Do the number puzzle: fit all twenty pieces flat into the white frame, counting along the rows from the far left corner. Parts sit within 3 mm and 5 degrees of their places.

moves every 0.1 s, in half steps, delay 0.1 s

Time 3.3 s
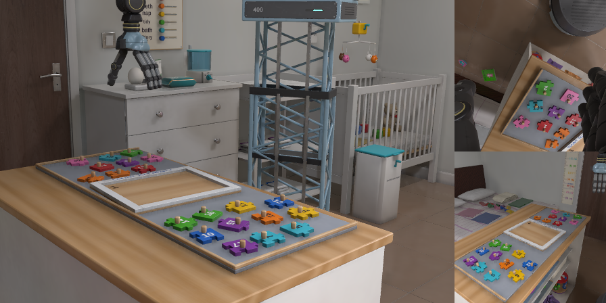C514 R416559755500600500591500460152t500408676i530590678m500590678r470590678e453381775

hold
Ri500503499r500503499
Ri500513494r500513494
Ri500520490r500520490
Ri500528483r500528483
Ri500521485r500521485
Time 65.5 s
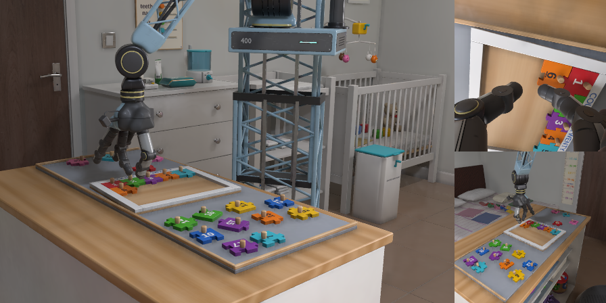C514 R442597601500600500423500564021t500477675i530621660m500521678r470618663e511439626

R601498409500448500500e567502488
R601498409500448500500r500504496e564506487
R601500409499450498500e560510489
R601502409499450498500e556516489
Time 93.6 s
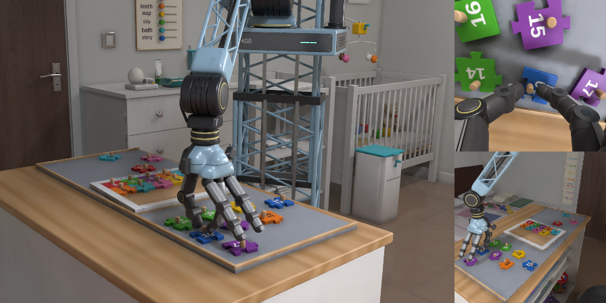C514 R487610539500600501575500434014t500480676i530624657m500518678r470624657e512461620

Rt500505500m500495500
Rt500500501m500495500
Rt500502499m500496498r500499501
Rt500505497i500495504m500492496r500495505
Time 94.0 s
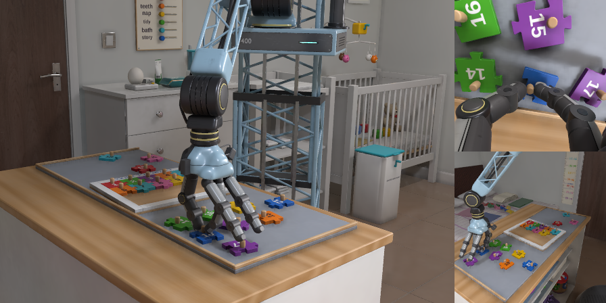C514 R487610539500600500575500434008t500483677i530624657m500514679r470624657e512461620

R500498500t500508496i500493506m500489494r500493506
R500482500i500492506m500489495r500493506
R500464504i500492506r500492506
R498446522i500492506m500489496r500492506
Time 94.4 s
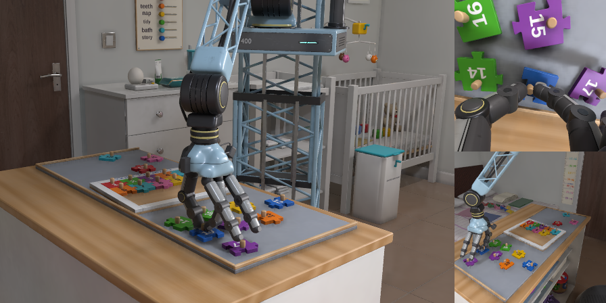C514 R487608539500600500575500434006t500484675i530617663m500513678r470617663e512460620

R494438542i500492505r500492506
R491450574i500492505r500492505e499410526
R489472603i500492505r500494504
R486490622502498499500i500492505
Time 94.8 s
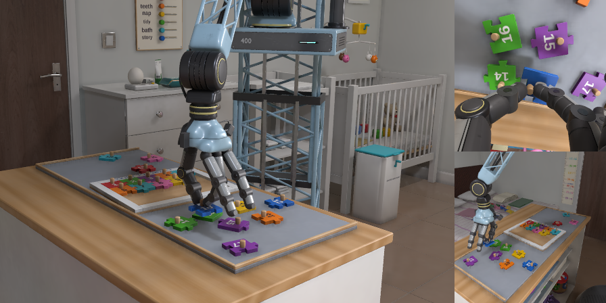C514 R486597551500600500575500434006t500484675i530607670m500513678r470607670e512445624

R485496632i500492505r500496502
R482498636
R485500637
R484502635r500496502
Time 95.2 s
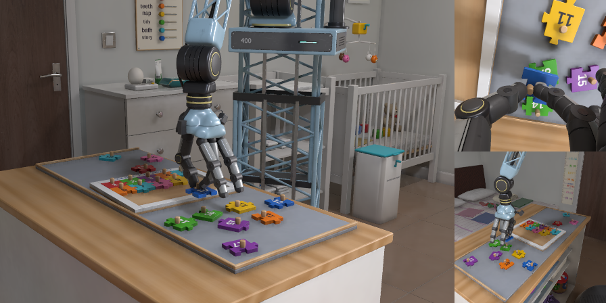C514 R482596578500600500576500435006t500484675i530599675m500513678r470603673e506429632

R484502635502498499500
R484500635
R484498635r500497501
R484500635
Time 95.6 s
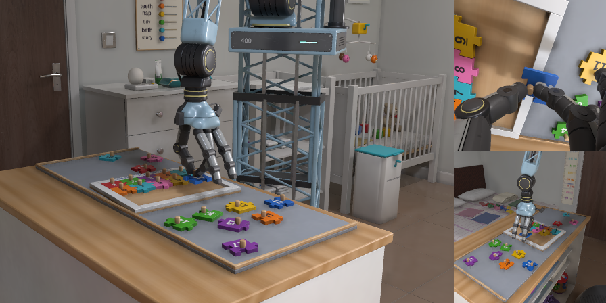C514 R479596607500600500576500436006t500484675i530598675m500513678r470599675e497419641

R483502633502498499500r500497501
R484506628r500497501
R486512618
R490522593
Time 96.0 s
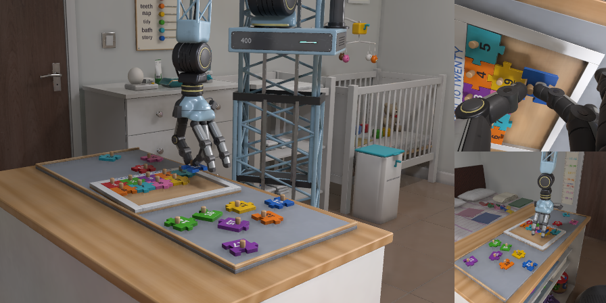C514 R476597634500600500577499436006t500484675i530598675m500513678r470595676e486413650

R494530563
R497530531
R498522513
R499512503
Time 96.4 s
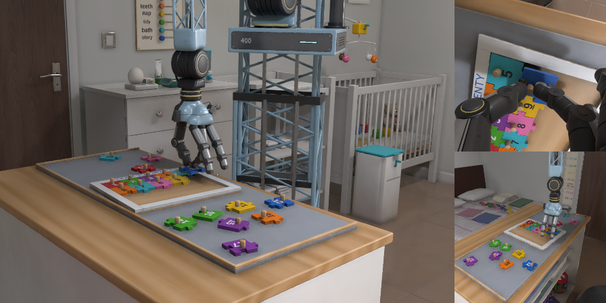C514 R475603646501600500577499436006t500484675i530598675m500513678r470595676e478417652

hold
hold
hold
R500506500
R500512500500502500500
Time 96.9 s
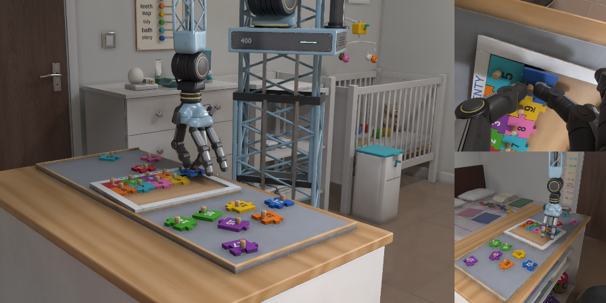C514 R474604646501600500577500436006t500484675i530598675m500513678r470595676e478419651

R500514500
R500512500
R500510500
R500508500
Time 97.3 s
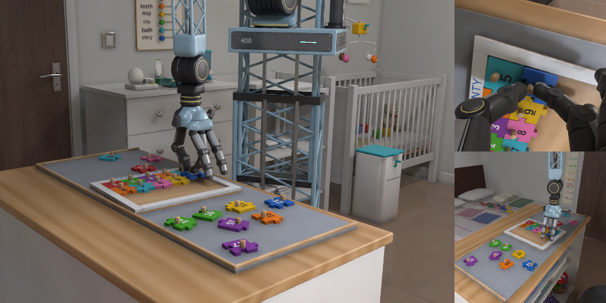C514 R474606646501600501577500436006t500484675i530598675m500513678r470595676e477421650

R500506500
R498504501
hold
hold
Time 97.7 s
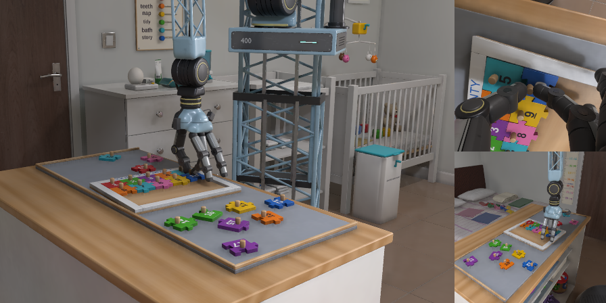C514 R474608646501600500577500436006t500484675i530598675m500513678r470595676e476422650

hold
R500502500t500504499m500494498
Rt500501500m500499500
Rt500499500m500501500
R501498502
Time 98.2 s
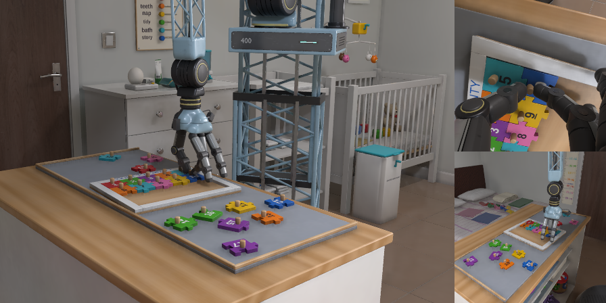C514 R474608646501600500577500436007t500483676i530598675m500514678r470595676e476423650

Rt500499500m500501500
R500496500t500498500
R501486497t500494500i500502499m500505500r500502499
R503474496500498500500i500514492m500506500r500515492
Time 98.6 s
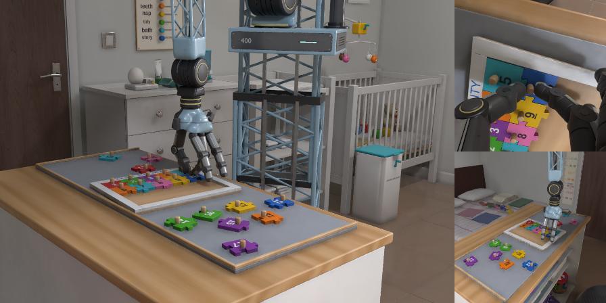C514 R474608646501600500577500436010t500482676i530598675m500516678r470595676e476422650

R509458483500492500500i500520487r500517491
R518450467500482500500i500518488r500516490
R530460439500470500500i500513490r500515489
R544478418501458502500i500508493r500513490
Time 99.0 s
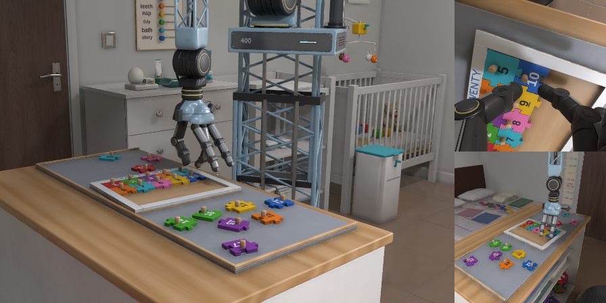C514 R476600643501600500580500441021t500477676i530616665m500521678r470610668e481415652

R550492401501450502500
R555498394500446500500i500503497r500505496e564510462
R557500393500444500500i500503497
R556500391500444500500
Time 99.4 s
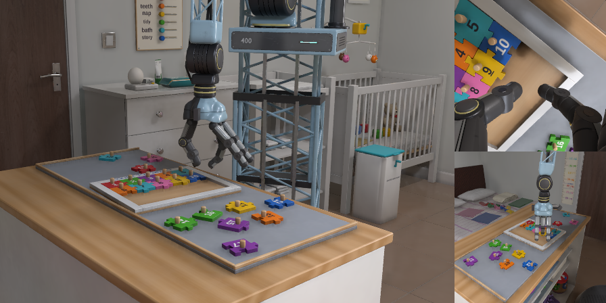C514 R486597623500600501596500471022t500476676i530620661m500521678r470623658e495414645

R558498390500444500500r500501499
R554500392497446499500i500503497
R553504397497448499500
R547510405498452501500i500503497
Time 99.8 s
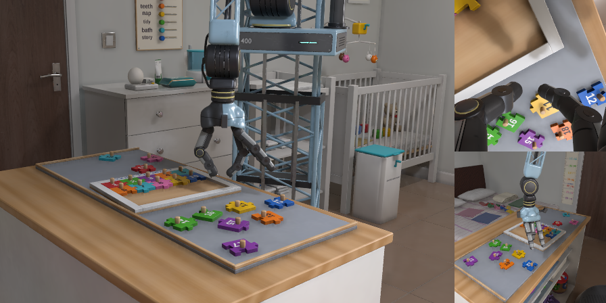C514 R498597600500600501599500512022t500476676i530619662m500522678r470624657e503418639

R537518427500462500500i500503497
R527524450499474498500i500506494
R511522475497486499500
R504518491
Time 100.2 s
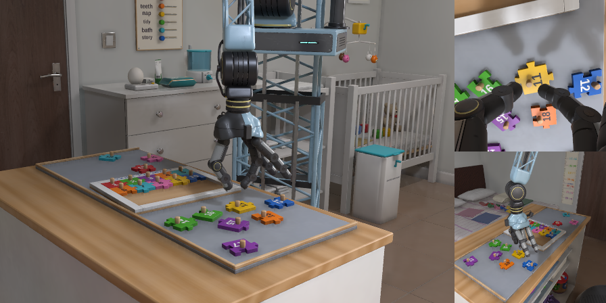C514 R506600584500600501592499540022t500476676i530618663m500522678r470625657e505426634

hold
hold
hold
R500500500500500500500
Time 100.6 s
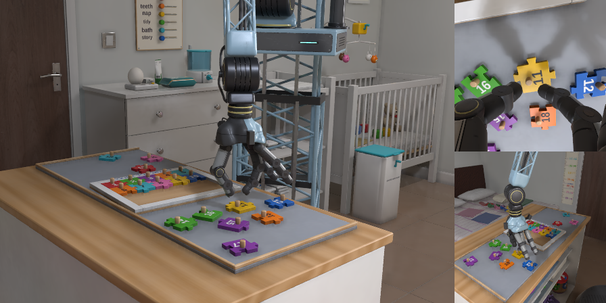C514 R507603583500600500591500542022t500476676i530619662m500522678r470625657e506428632

R500502500
R500512500
R497522499
R497528499
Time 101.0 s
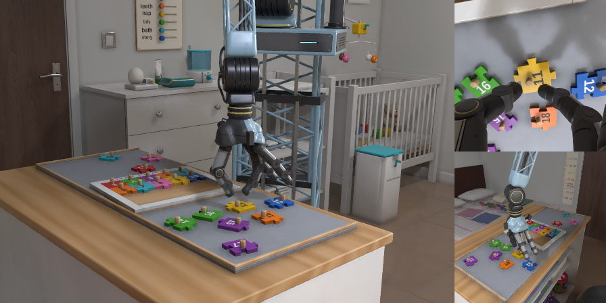C514 R507604583500600500591500542022t500476676i530619662m500522678r470625657e506429632

R500528500t500501500m500498500
R501520502t500505500m500494500
R500510500
R500504500t500505500m500494500
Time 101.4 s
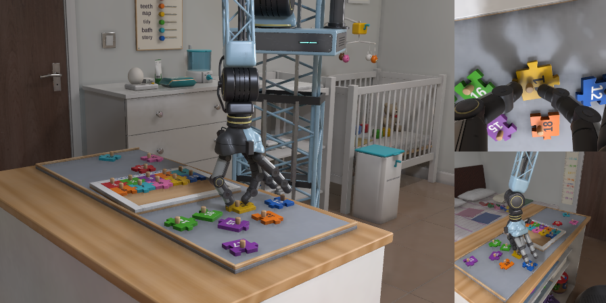C514 R507609583500600500591500542019t500477676i530619662m500520678r470625657e505434630

Rt500505500m500494500
Rt500505500m500494500
Rt500501500m500499499
Rt500503498i500505496m500495497r500499502
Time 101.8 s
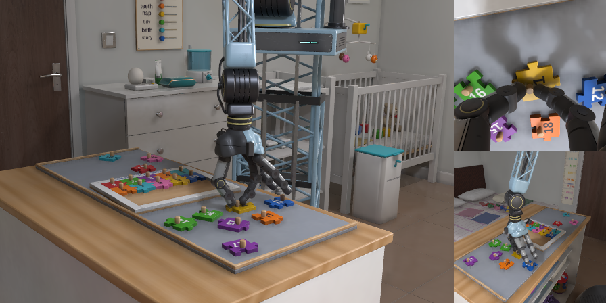C514 R507610583500600500591500542008t500482676i530619662m500514679r470625657e505434630

Rt500505497i500502499m500490495r500495505
R500498500t500507497i500497503m500487495r500493506
R500484500i500492506m500488496r500493506
R497466502500502500500i500492506m500489496r500492506
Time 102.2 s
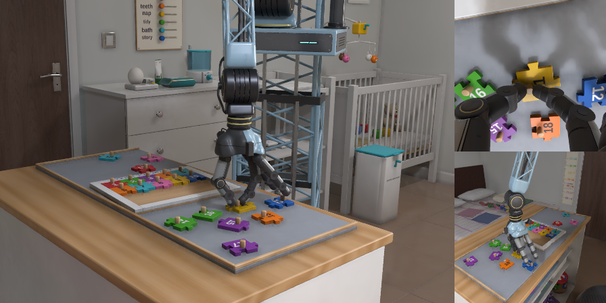C514 R507609583500600500591500542006t500483675i530619662m500513678r470619662e506434630

R481448506500512500500i500493505r500492506
R461440513500526500500i500498502r500492506
R433452519500544500500r500492505e477460529
R411472525502560499500i500501499r500492505e470476524
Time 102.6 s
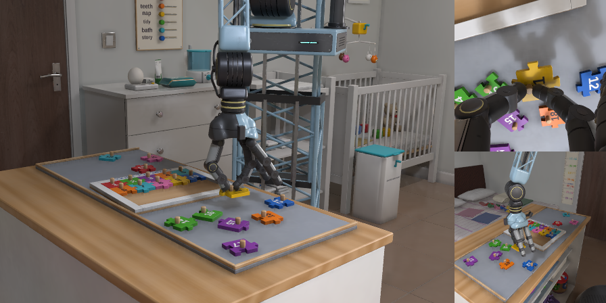C514 R501599585500600500595500530006t500483675i530608670m500512678r470611668e504426634

R392490528502572499500i500499501
R384498530500576500500i500497502r500494503
R379500533500578500500
R381500532500578500500i500499500r500496502
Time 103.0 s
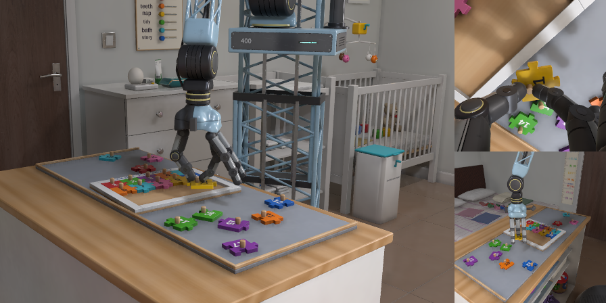C514 R478597591500600500598500478006t500483675i530607671m500512678r470602673e496423639

R381500532500580500500r500496502
R381502532501578502500i500499501r500496502
R387506531501574502500i500495503
R398510527500568500500i500496502r500497501
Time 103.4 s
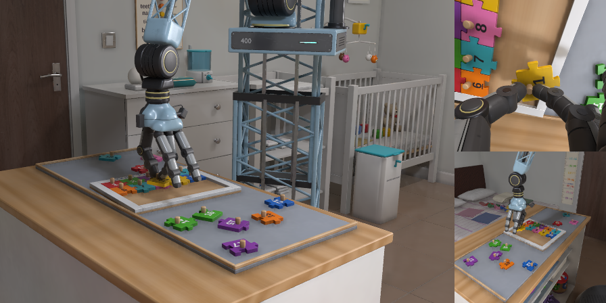C514 R453597597500600501569500428006t500483675i530606671m500512678r470597675e485425643

R420520522500554500500i500501499e470528500
R444530518500538500500i500500499e480534493
R472530507499520503500i500498501r500499500e489528492
R490522503i500496502e494520494
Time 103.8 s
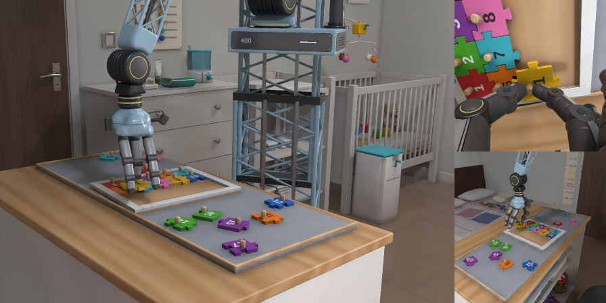C514 R438602602501600501539500408006t500483675i530603673m500512678r470595676e478431643

R500510500i500495502e500508496
R500502500e501502497
Ri500497501e502500499
R500500500500500500500i500497501
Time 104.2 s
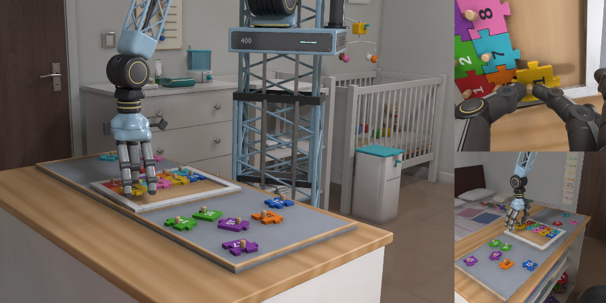C514 R437604602500600500538501408006t500483675i530597675m500512678r470594676e477433643

hold
R502506499500498500500
R502512499500494500500
R502514499
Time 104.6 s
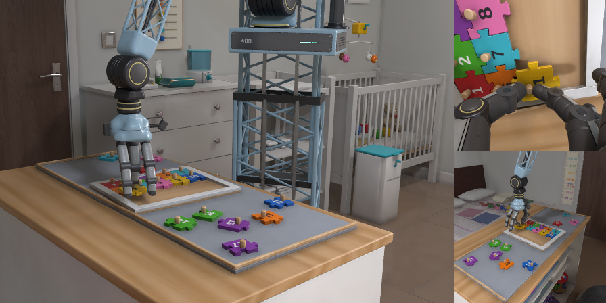C514 R438605601500600500539501408006t500483675i530595676m500512678r470594676e477434642

R500512500
R500510500
R500508500
R500506500
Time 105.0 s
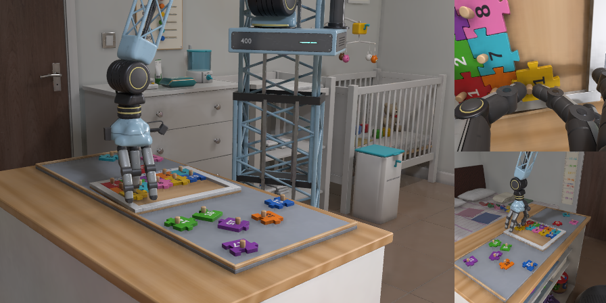C514 R438607601500600501541501409006t500483675i530595676m500512678r470594676e477436642

R499504503
hold
R500500500
hold
hold
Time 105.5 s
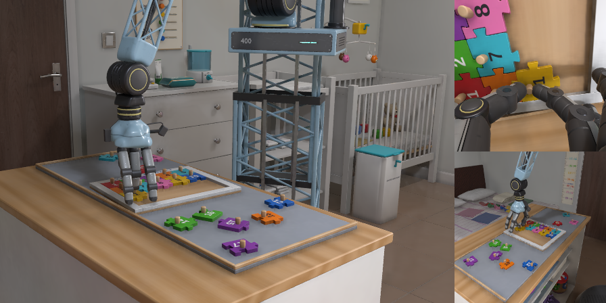C514 R438608602500600500541501409006t500483675i530595676m500512678r470594676e476437642

Rt500505498m500492497
R500502500t500502499m500497499
Rt500499500m500501500
R500498500
